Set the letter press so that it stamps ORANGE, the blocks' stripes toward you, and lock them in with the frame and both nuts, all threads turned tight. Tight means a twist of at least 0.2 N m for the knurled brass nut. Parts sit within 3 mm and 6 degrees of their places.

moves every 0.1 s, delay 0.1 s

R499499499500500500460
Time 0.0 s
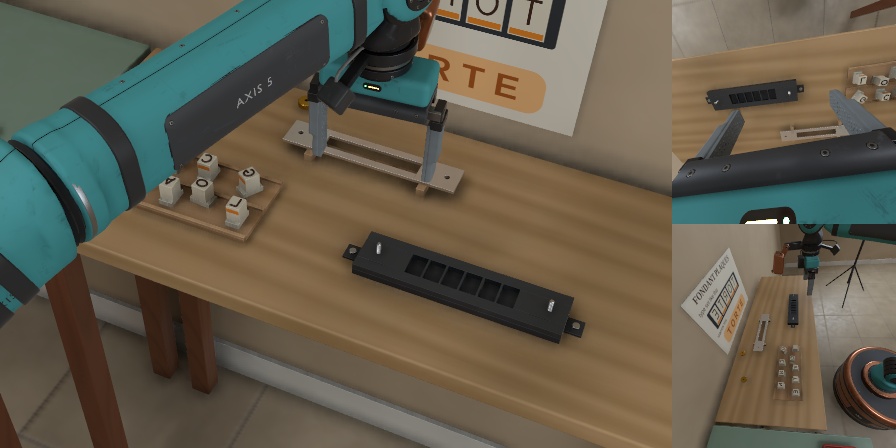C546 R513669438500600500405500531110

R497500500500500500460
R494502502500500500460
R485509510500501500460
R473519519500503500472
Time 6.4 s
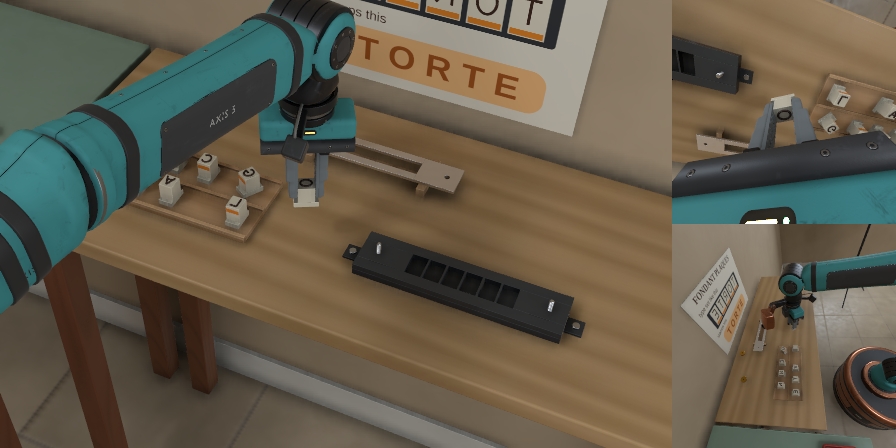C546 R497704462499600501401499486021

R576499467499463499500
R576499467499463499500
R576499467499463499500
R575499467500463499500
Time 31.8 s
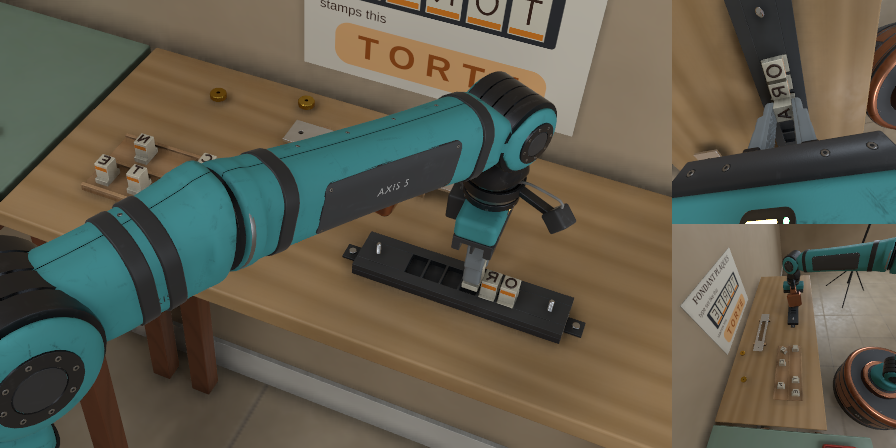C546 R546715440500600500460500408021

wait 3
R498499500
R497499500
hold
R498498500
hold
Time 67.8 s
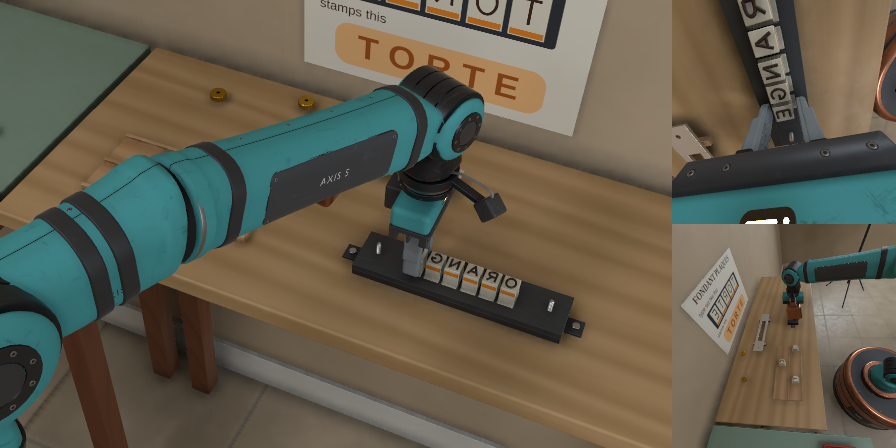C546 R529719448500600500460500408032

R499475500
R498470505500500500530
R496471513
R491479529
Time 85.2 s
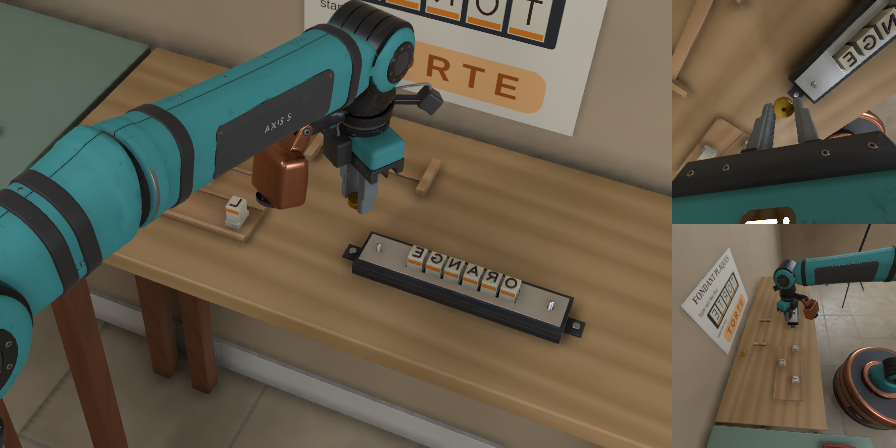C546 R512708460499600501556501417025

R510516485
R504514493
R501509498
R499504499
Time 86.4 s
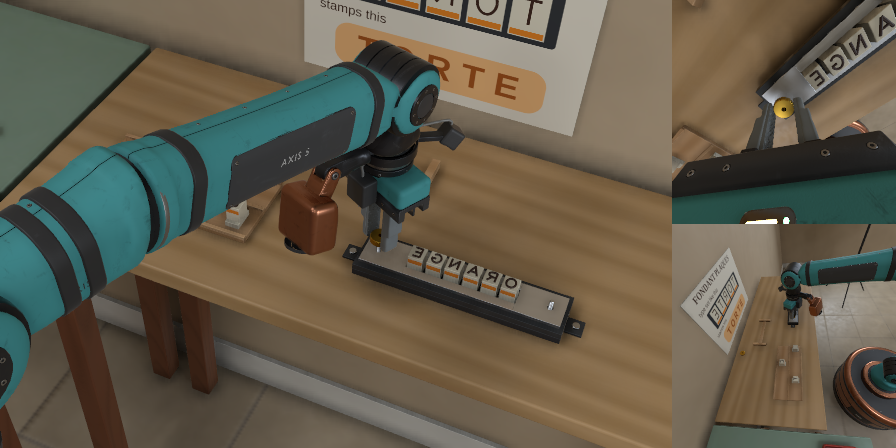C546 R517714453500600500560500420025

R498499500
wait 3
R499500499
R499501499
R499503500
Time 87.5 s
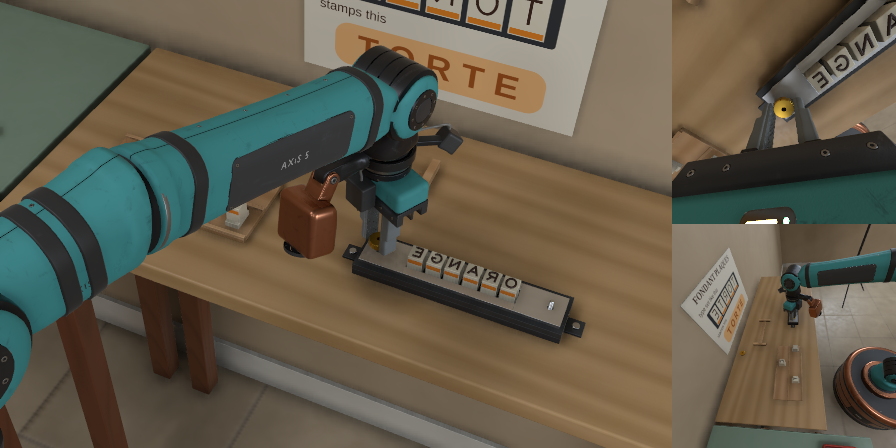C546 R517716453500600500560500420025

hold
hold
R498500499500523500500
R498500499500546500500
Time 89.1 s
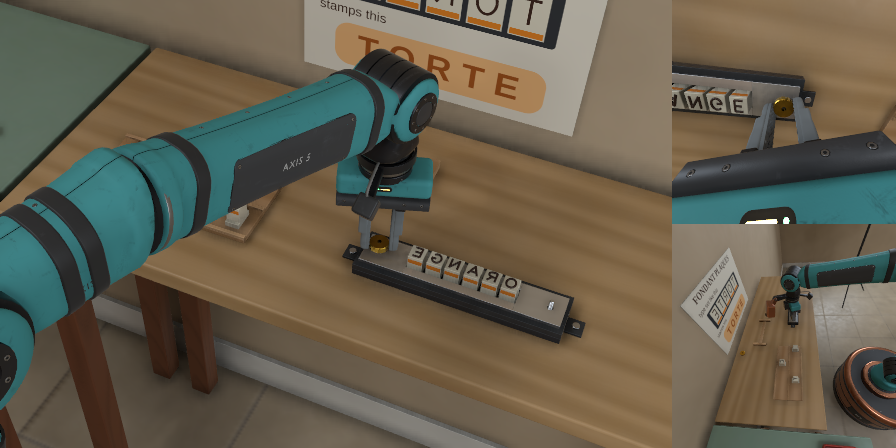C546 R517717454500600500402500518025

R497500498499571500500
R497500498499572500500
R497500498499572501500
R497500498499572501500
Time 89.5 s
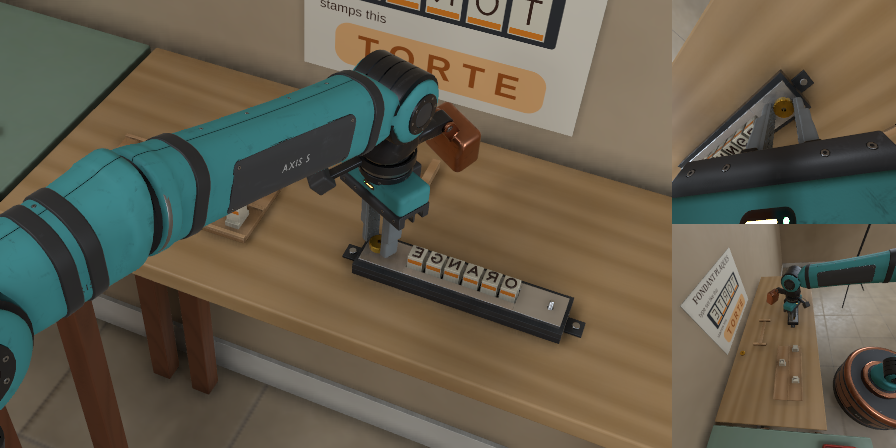C546 R517717453500600501447500585025

R497500498499572501500
R497500498499571500500
R497500498499571500500
R497500499499571501500
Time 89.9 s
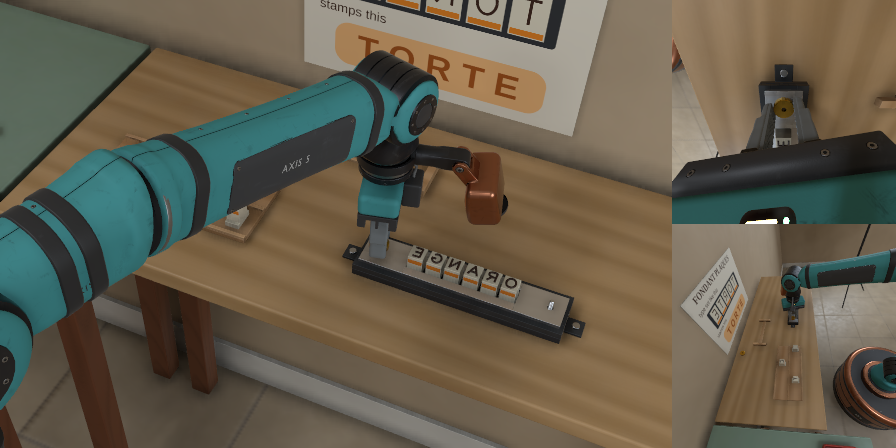C546 R517717453501600501528499596025

R497500499499572501500
R497500499500572501500
R497500499500572501500
R497500499500571501500
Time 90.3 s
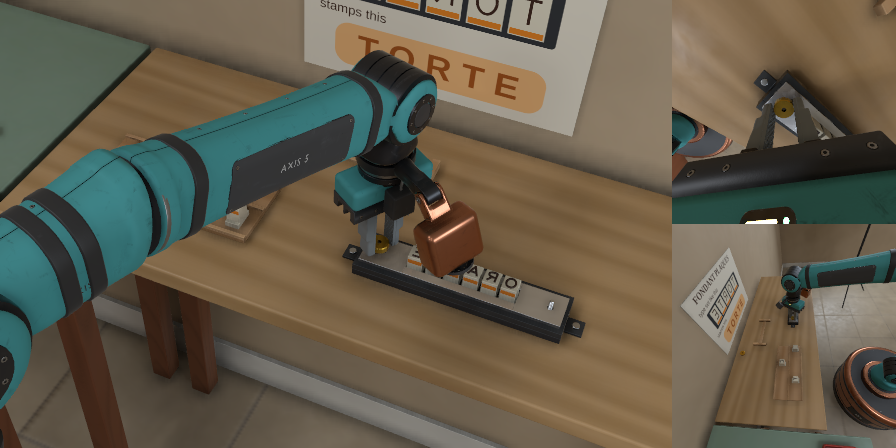C546 R517717453501600500590499544025

R497500499500566501500
R497500499500558501500
R497500499500544501500
R497500499500530501510
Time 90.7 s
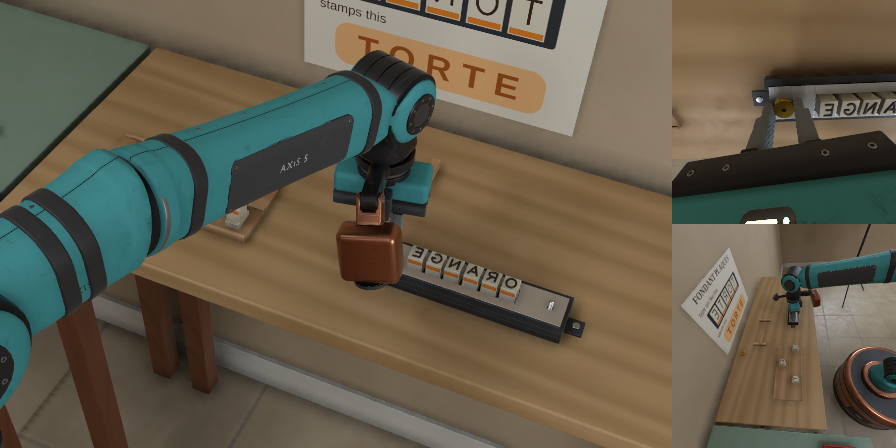C546 R517717453501600500596499471025

R497500499500517501508
hold
hold
R500498499500496501500
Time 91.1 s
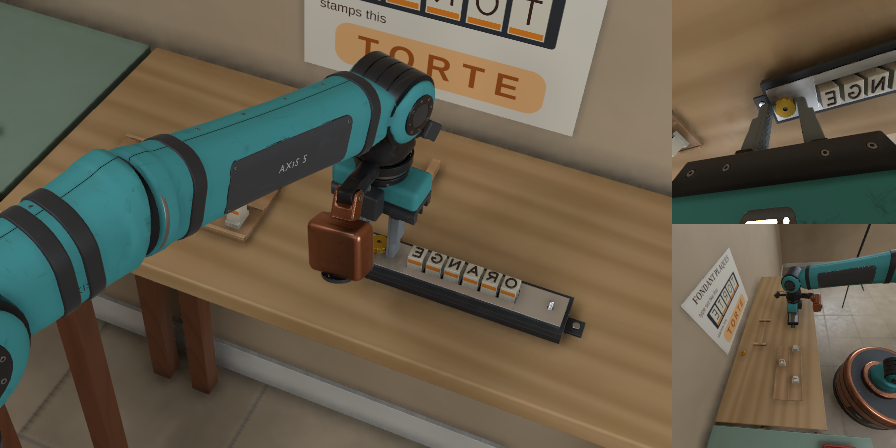C546 R517718453500600500588500452033

R500498500500477501500
R500498500500454500500
R499499500500438500500
R499499499500431500500
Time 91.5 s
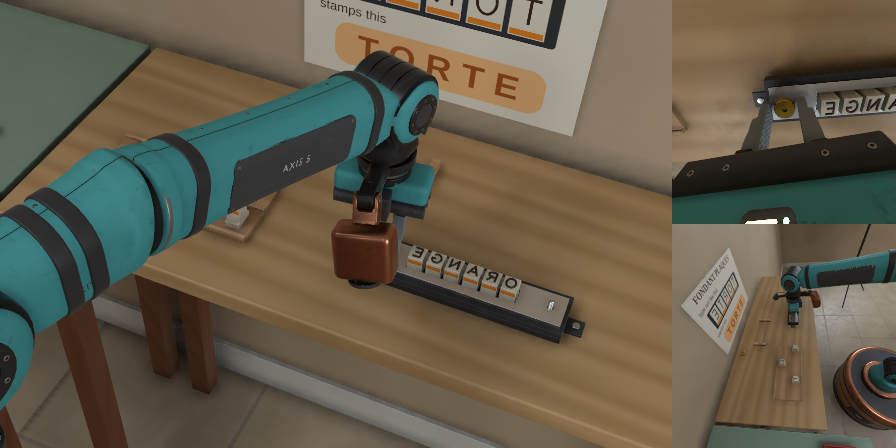C546 R517718453500600500598500482033

R499499499500430500500
R499499499500429499500
R499498499501429499500
R499498499501429500500
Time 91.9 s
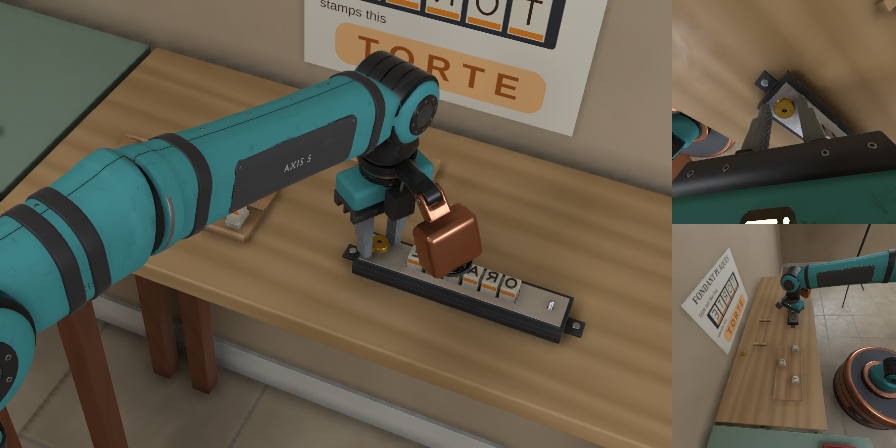C546 R517718453500600500580501560033

R499498499500430500500
R499499500500430500500
R499499500501430499500
R499499500501429500500
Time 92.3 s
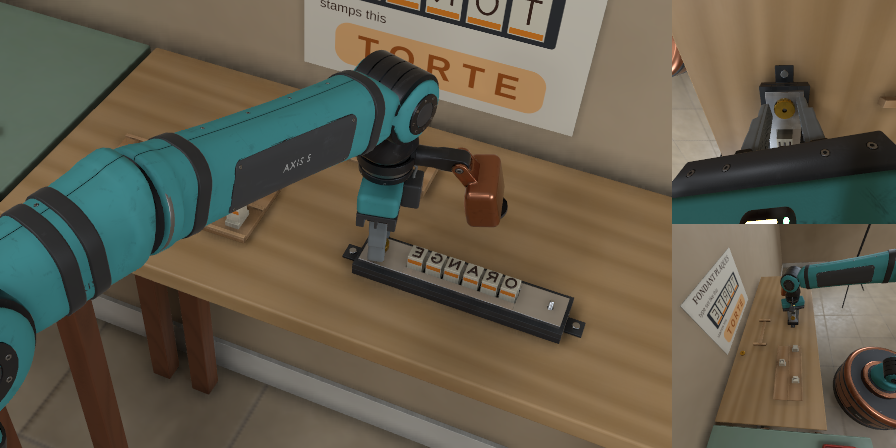C546 R517718453500600499510501600033

R499498499501429500500
R499498499500429500500
R499498499501430500500
R499499499501430500500
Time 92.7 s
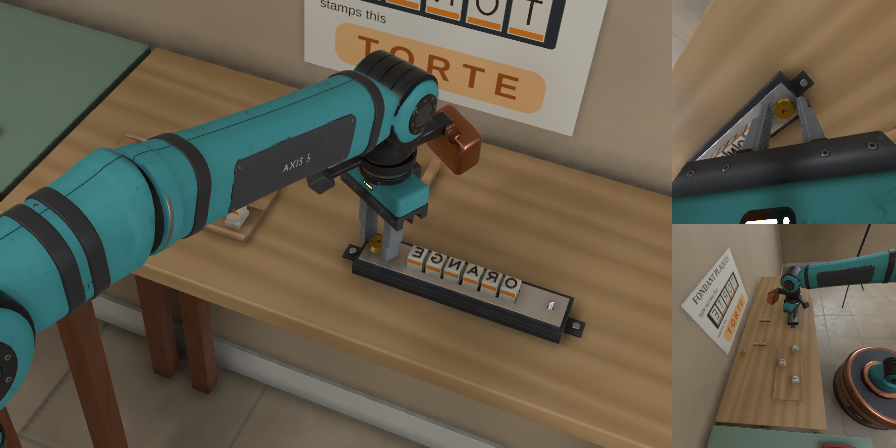C546 R517718453500600499432500574033

R499499499501429500500
R499499499500429500500
R499498500500429500500
R499498500500430500500
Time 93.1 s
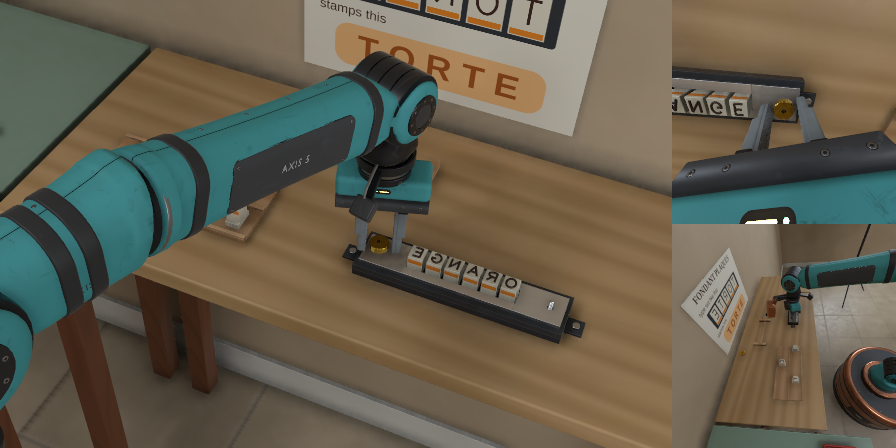C546 R517718453500600500400500499033

R499498500500430500500
R499499499500430500500
R498499499500429500500
R499499499500429500500
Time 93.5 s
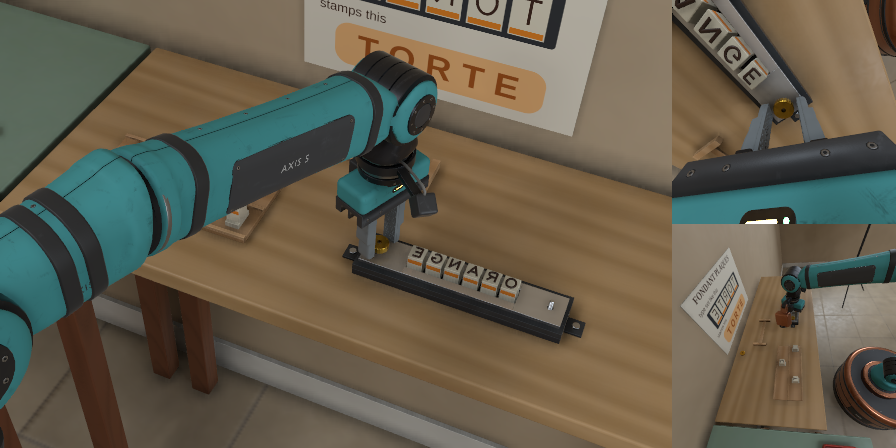C546 R517718453500600500433500426033

R499498500500429500500
R499498500500430500500
R499499500499430500500
R499499499499433500500
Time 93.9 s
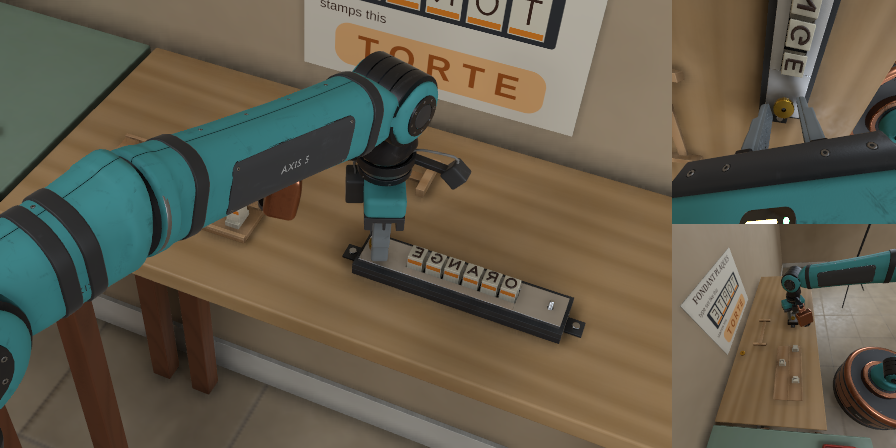C546 R517718453500600501510501401033

R499499499499452500500
hold
R499498499500492500500
hold
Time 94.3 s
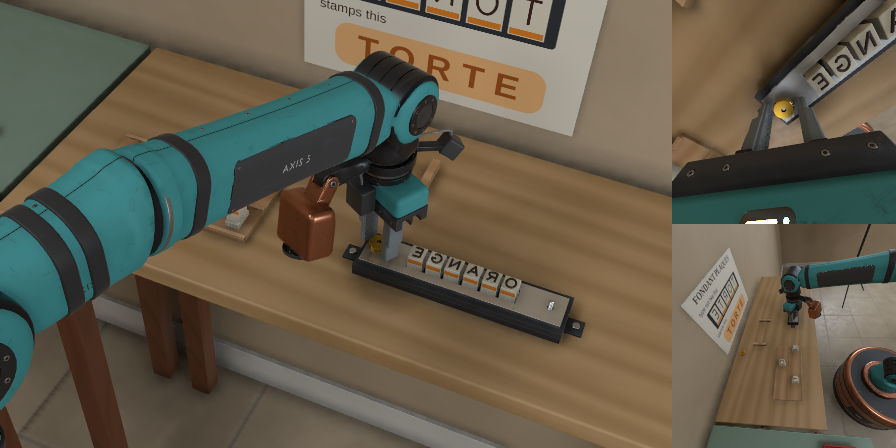C546 R517718453500600500559500419033

hold
hold
R498499500500500500487
hold
hold
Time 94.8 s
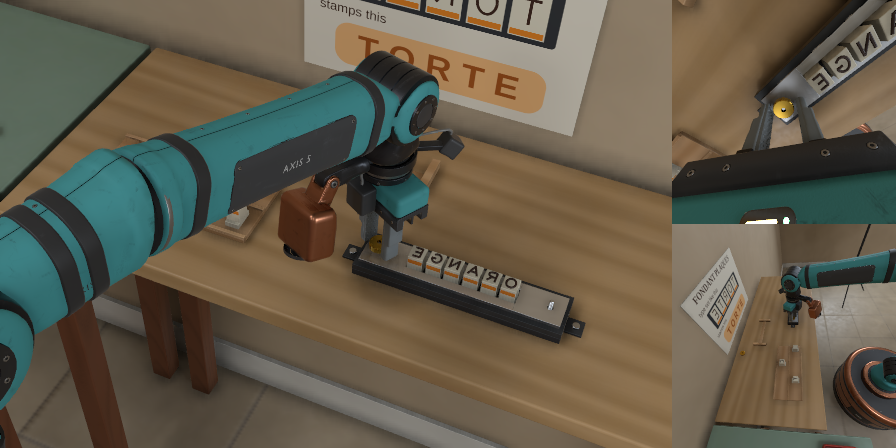C546 R517718453500600500559500419025

hold
R499499499500513500500
R499499499500535500500
R499499499500555500500
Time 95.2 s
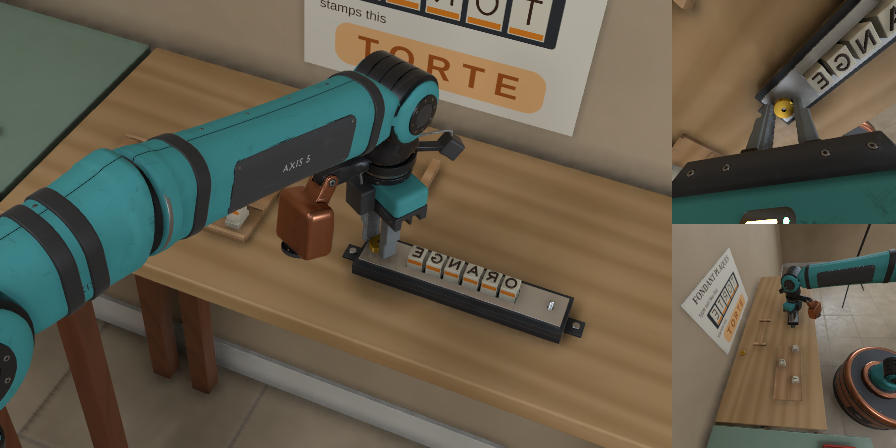C546 R517718453500600500553500415025

R499499499500566500500
R499499499500570500500
R499499499500571500500
R499499499500571500500
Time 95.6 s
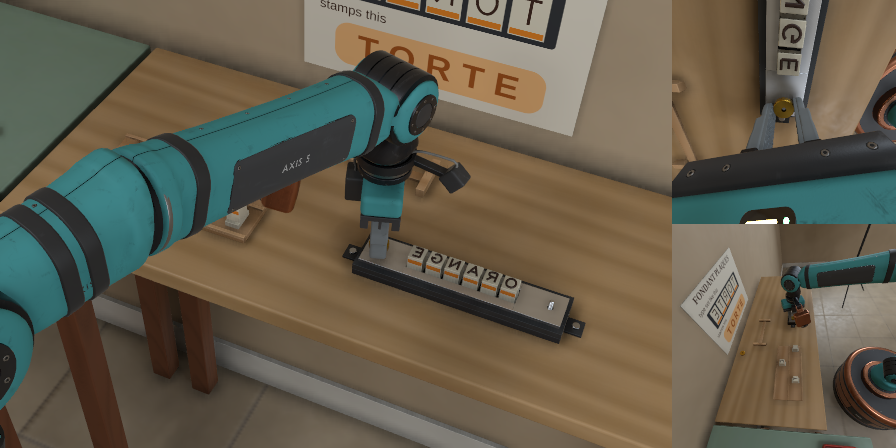C546 R517718453500600500480500402025

R499499499500570500500
R499499499500570500500
R499499499500571500500
R499499499500571500500
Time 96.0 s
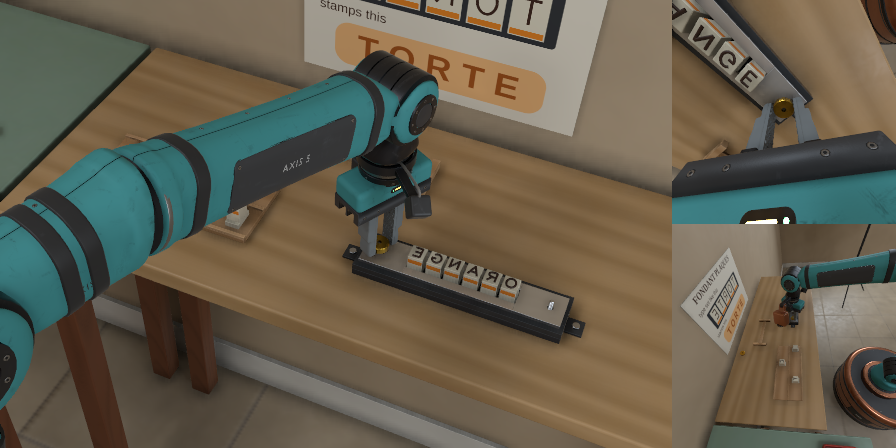C546 R517718453500600500414500449025

R498499498500571500500
R498499498500571500500
R498499498499571500500
R498499498499571500500
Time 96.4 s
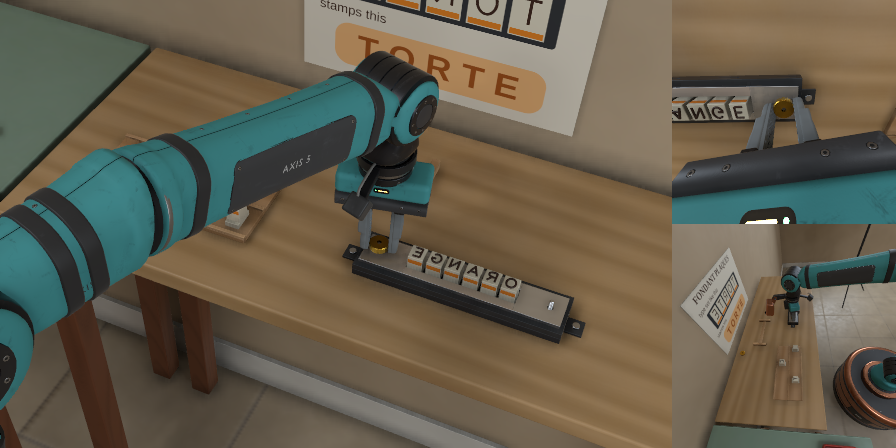C546 R517718453500600501405500530025

R498499498499570500500
R498499498499570500500
R498499498499571500500
R498499499499571500500
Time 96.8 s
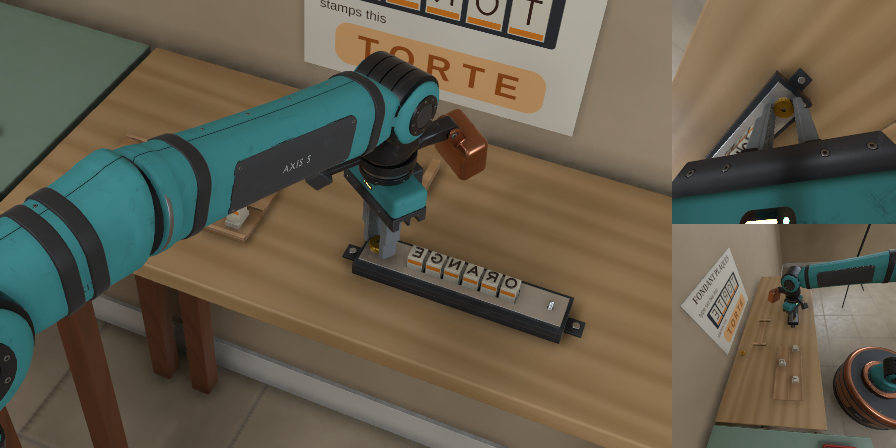C546 R517718453500600500458500591025

R498499499499571500500
R498499499499570500500
R498499499500571500500
R498499499500571500500
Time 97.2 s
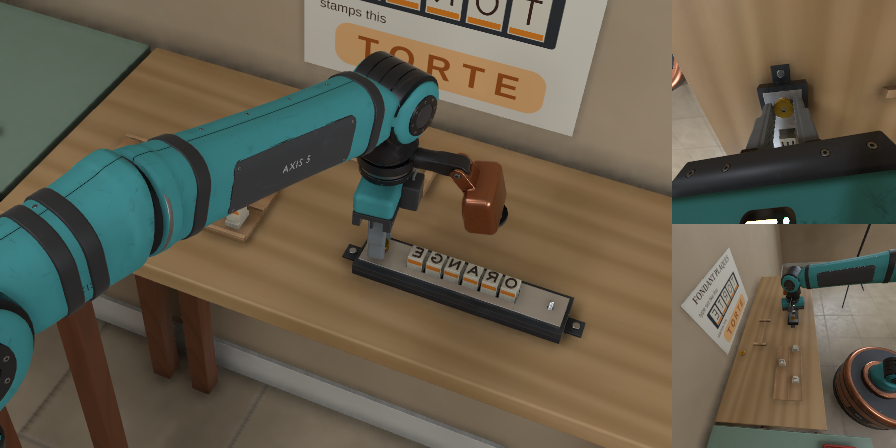C546 R517718453500600500539500592025

R498499499500571501500
R498499499500570501500
R498499499500570501500
R498499499500568501500
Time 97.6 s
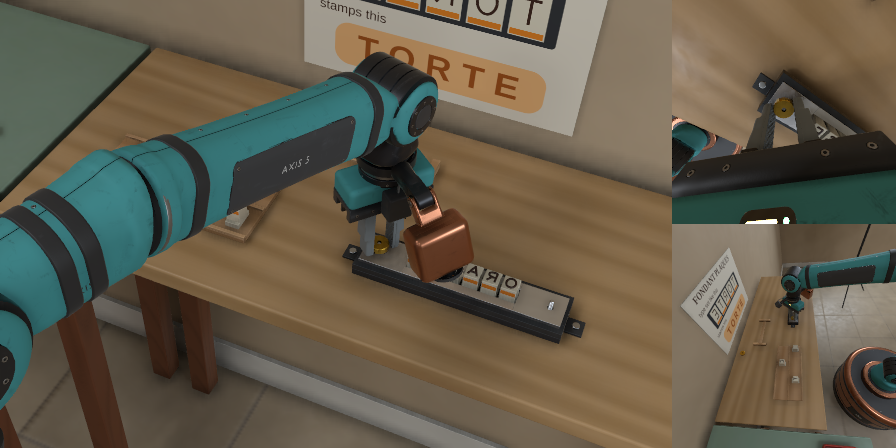C546 R517718453500600501594499533025

R498499499500563501500
R498499500500551501500
R498499500500537501500
R498499500500522501510
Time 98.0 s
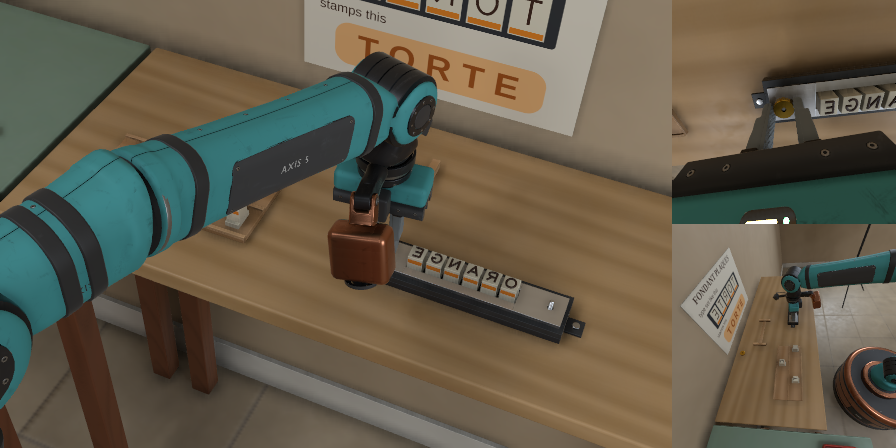C546 R517718453501600500593500464025

R498499499500511501508
hold
hold
R499498500500487500500
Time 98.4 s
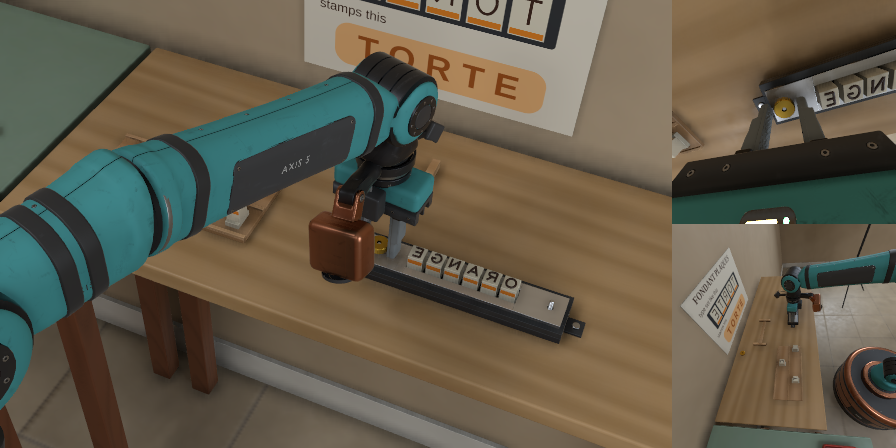C546 R517718453500600500587500451033

R499498500500465500500
R499499500500445500500
R499499499500434500500
R499499499500430499500
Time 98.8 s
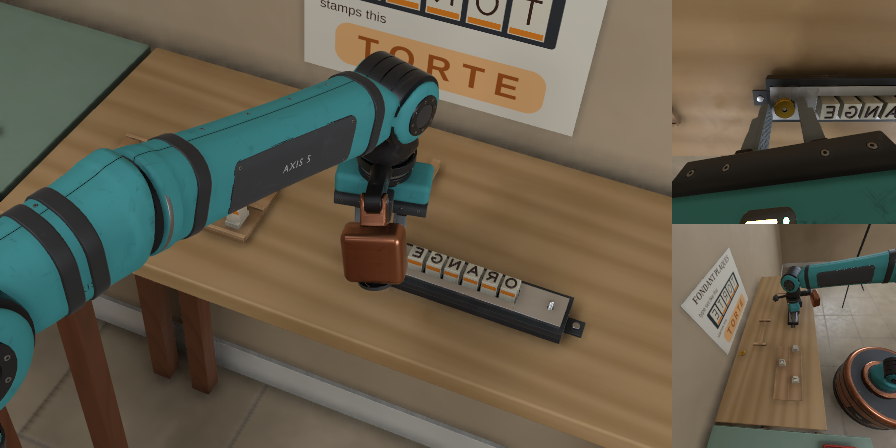C546 R517718453499600500600501490033

R499498499501429499500
R499498499501429499500
R499498499500429500500
R499499499500429500500
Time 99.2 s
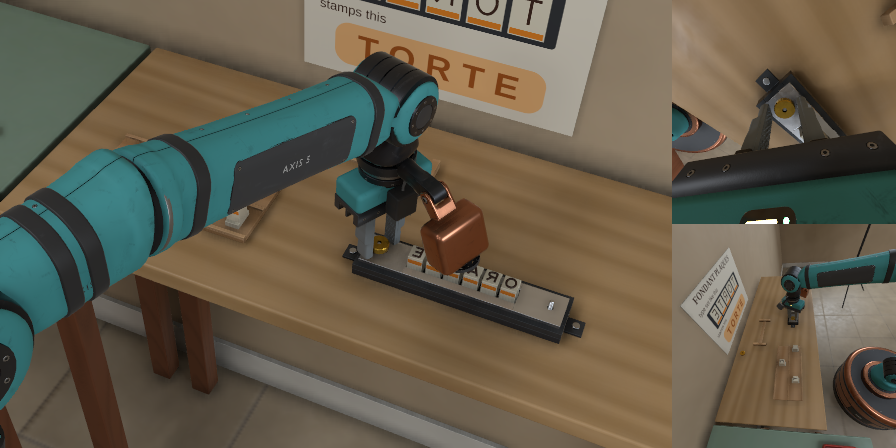C546 R517718453500600500574500567033

R499499500500429500500
R499499500501430500500
R499498500501430499500
R499498499501430500500
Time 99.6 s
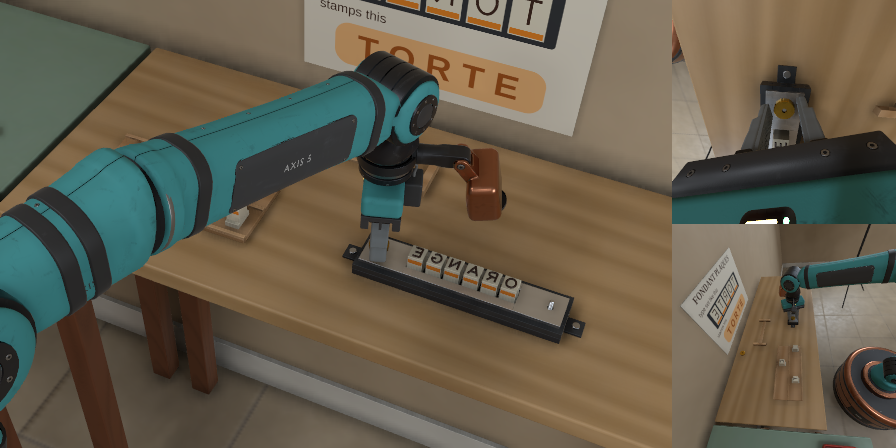C546 R517718453499600500500500600033

R499498499501429500500
R499499499500429500500
R499499499500429500500
R498499499500430500500
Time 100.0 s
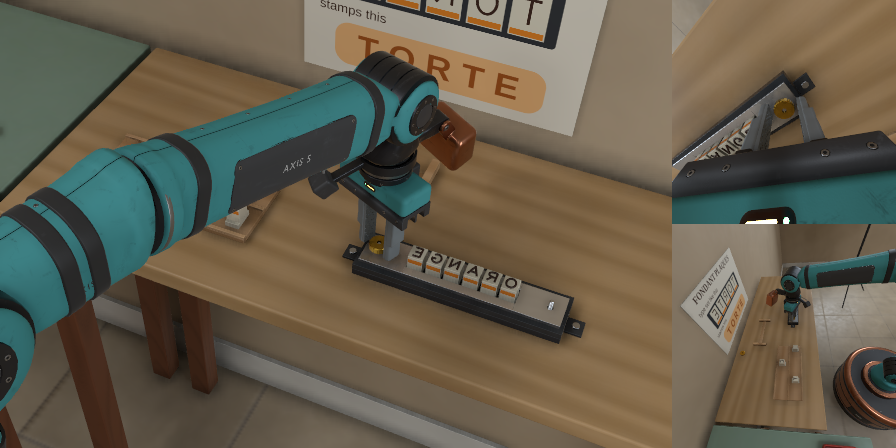C546 R517718453500600500426500567033

R499498499501430500500
R499498500501430500500
R499498500501429500500
R499499500500429500500
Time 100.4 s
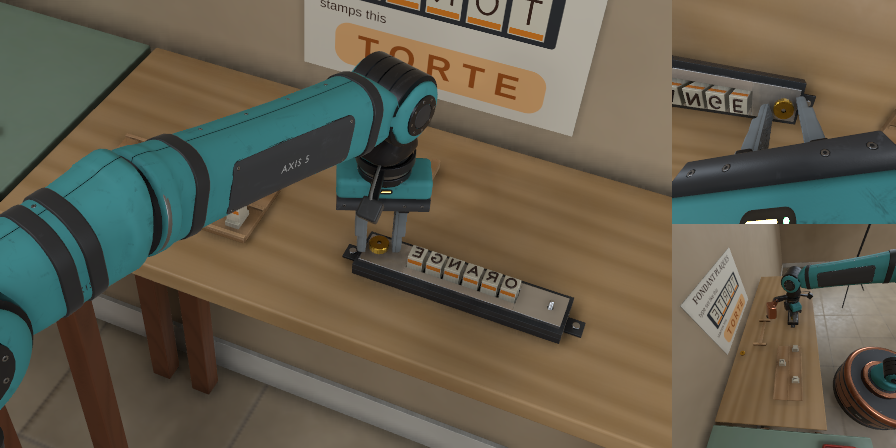C546 R517718453500600500400500490033

R499499499500429500500
R499499499500430500500
R499499499500430500500
R499498500500430500500
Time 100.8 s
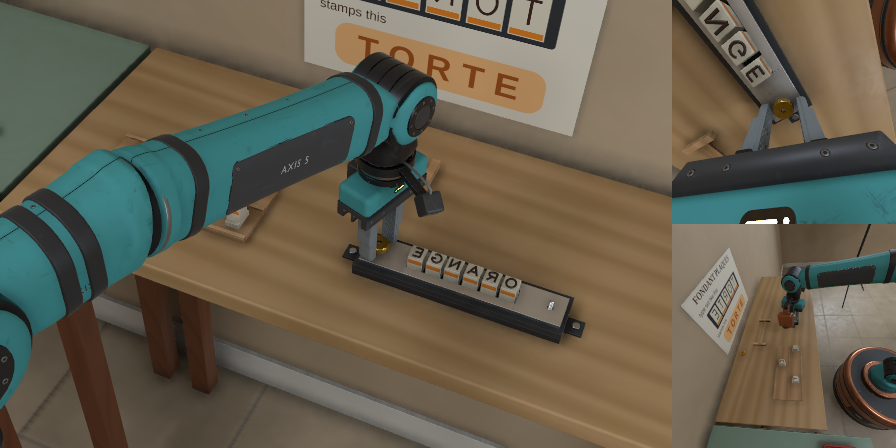C546 R517718453500600500441501420033

R499498500499429500500
R499498500499429500500
R499499499499429500500
R499499499500442500500
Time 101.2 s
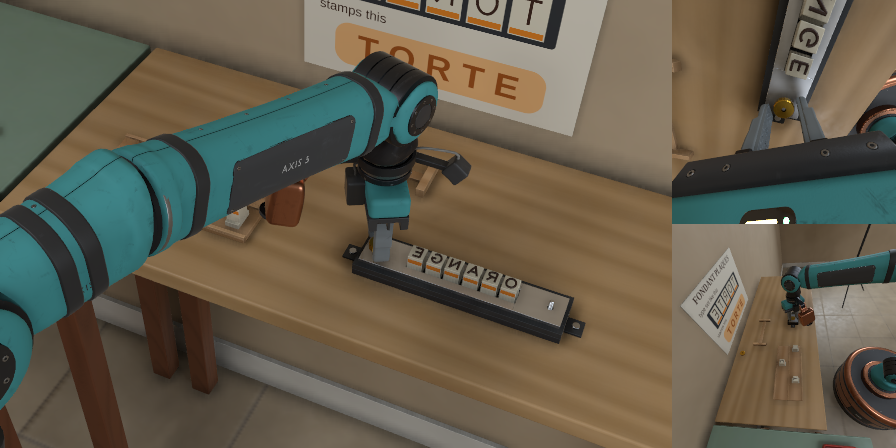C546 R517718453500600500520500402033

R499499499500464500500
hold
hold
hold
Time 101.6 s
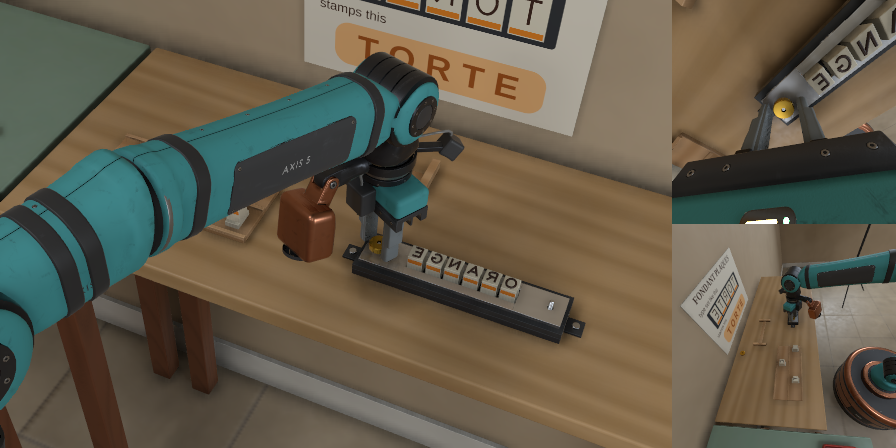C546 R517718453500600500558500419033

hold
R499498499500500500487
hold
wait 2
R499499499500504500500
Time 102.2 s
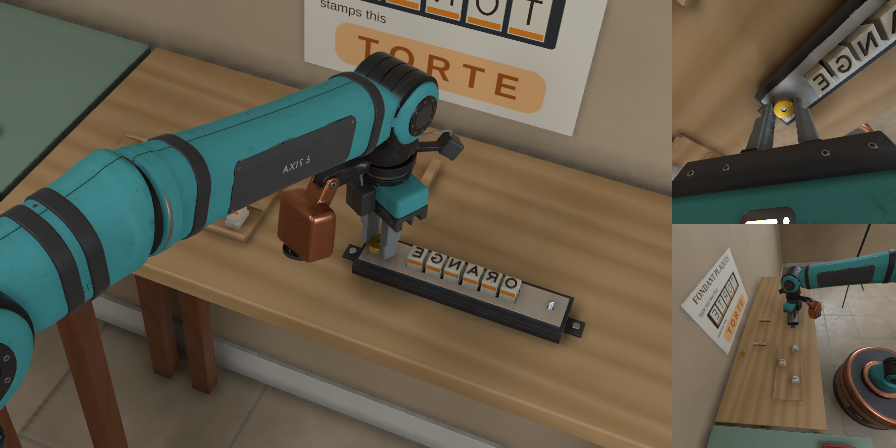C546 R517718453500600500558500419025

R499499499500523500500
R499499499500546500500
R499499499500562500500
R499499499500569500500
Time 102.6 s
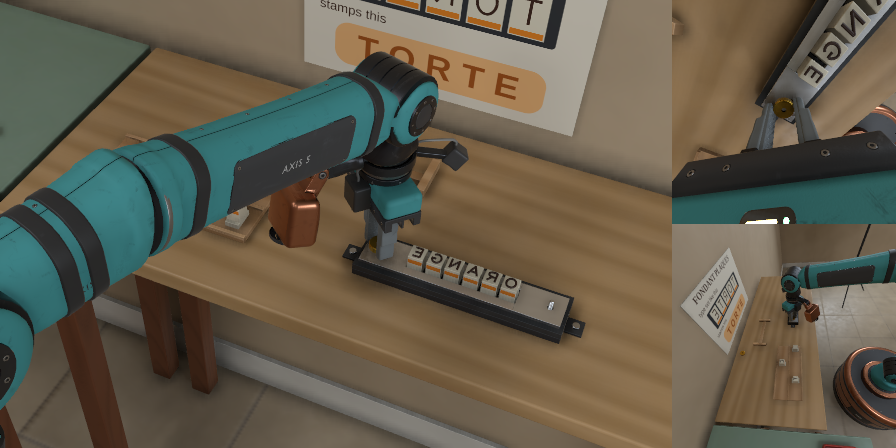C546 R517718453500600500530500405025

R499499499500571500500
R499499499500571500500
R499499499500571500500
R499499499500571500500
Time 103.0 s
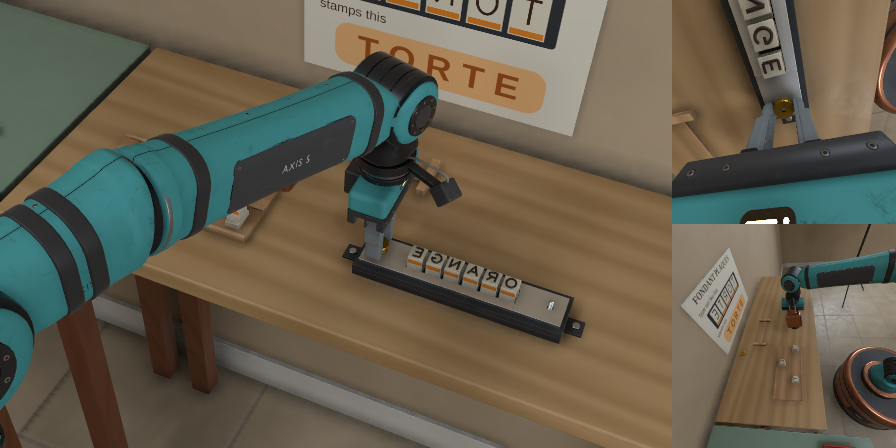C546 R517718453500600500451500413025

R499499499500571500500
R499499499500571500500
R499499498500571500500
R498499498500571500500
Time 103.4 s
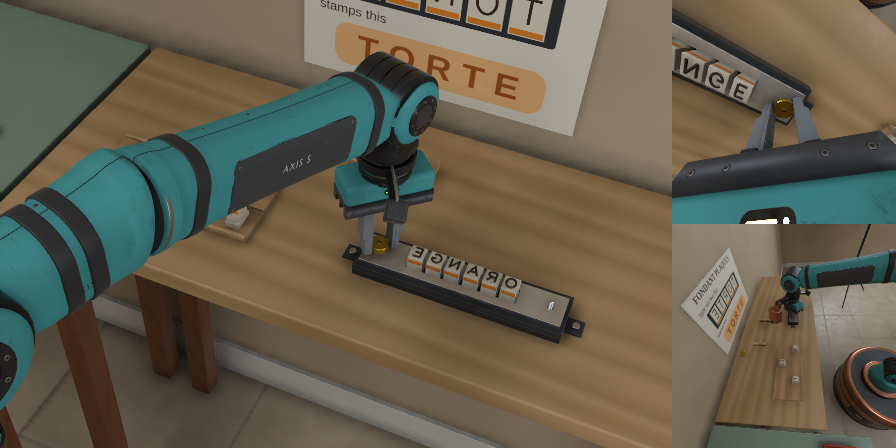C546 R517718453500600500402500478025

R498499498499571500500
R498499498499572500500
R498499498499572500500
R498499498499571500500
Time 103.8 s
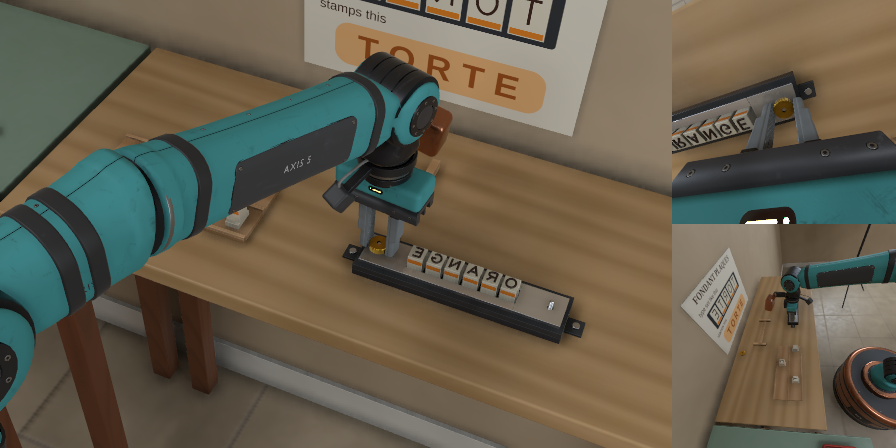C546 R517718453500600500418500558025

R498499499499571500500
R498499499499571500500
R498499499499571500500
R498499499499571500500
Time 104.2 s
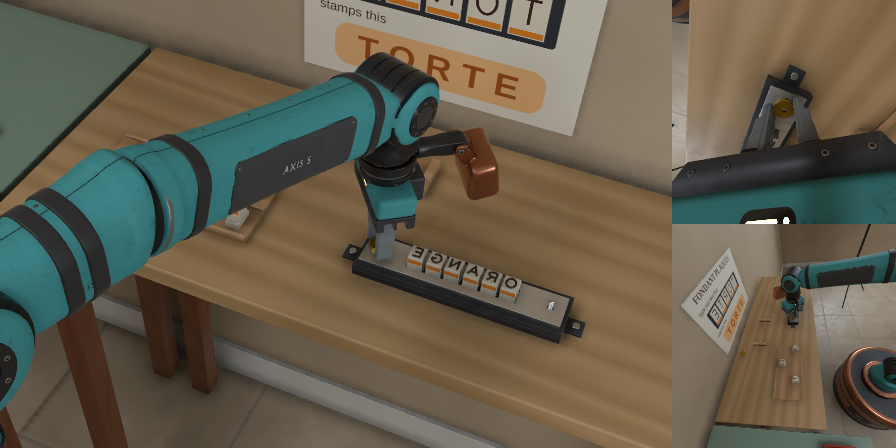C546 R517718453500600500488499599025

R498499499499571500500
R498499499499571500500
R498499499499571500500
R498499499500571501500
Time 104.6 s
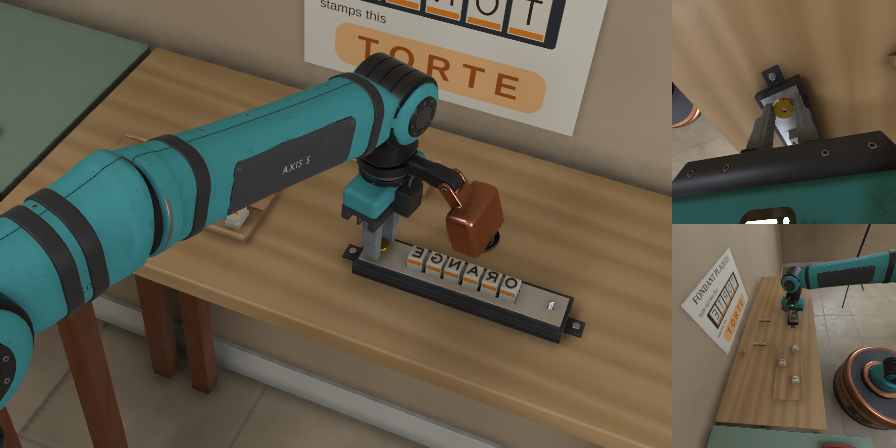C546 R517718453500600500565500576025

R498499499500571501500
R498499499500570501500
R498499499500565501500
R498499499500558501500
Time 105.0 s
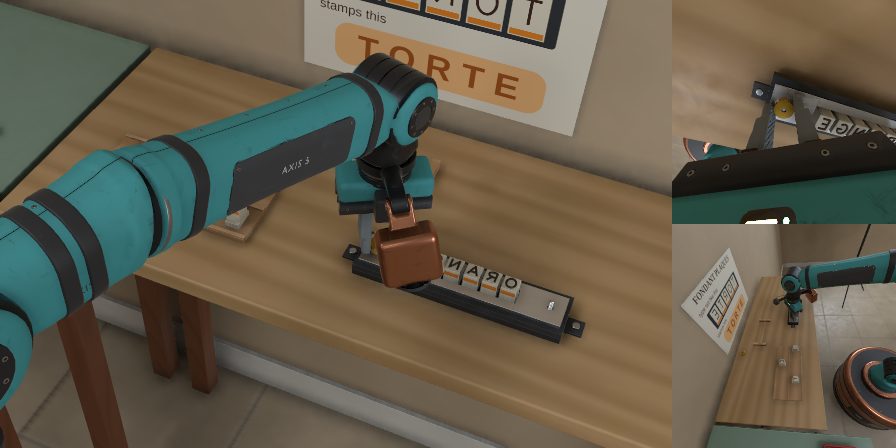C546 R517718453500600500600500503025

R498499499500544501500
R498498499500530501510
R498498499500516501508
hold
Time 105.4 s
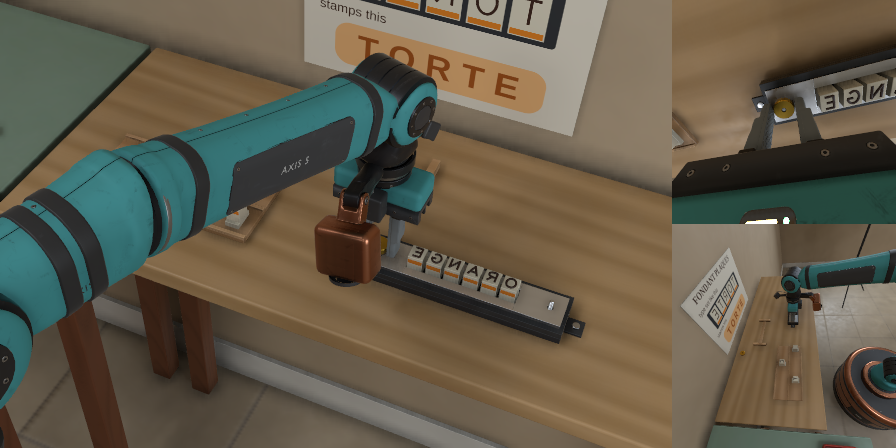C546 R517718453500600500589500454034

R499499500
R499499500500496500500
R499499500500477500500
R499499499500455500500
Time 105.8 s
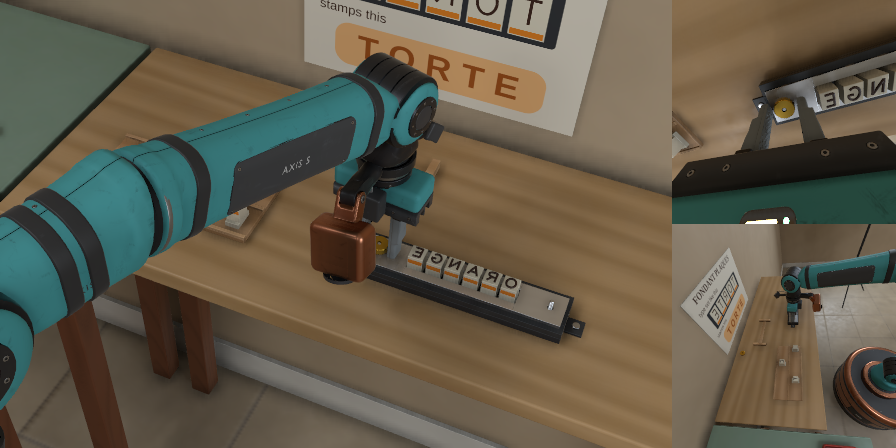C546 R517718453500600500589500454033

R499499499500438500500
R499499499500431499500
R499498500500429499500
R499498500500429499500
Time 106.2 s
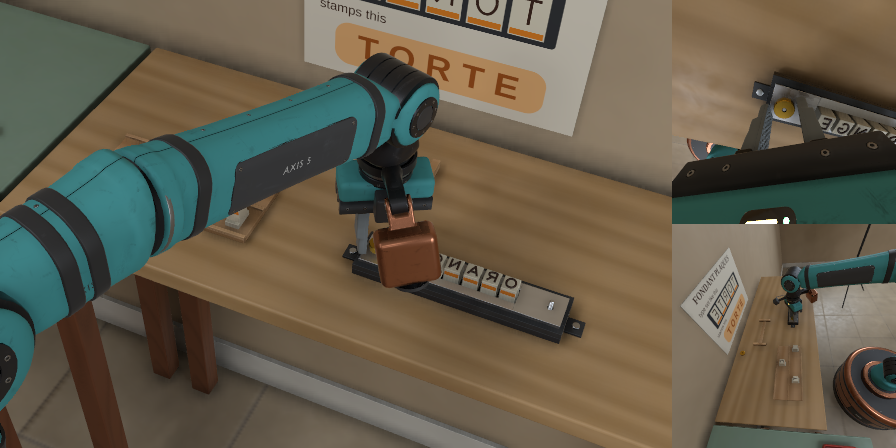C546 R517718453500600500598500521033

R499498499500429500500
R499499499500430500500
R499499499500430500500
R498499500501429500500
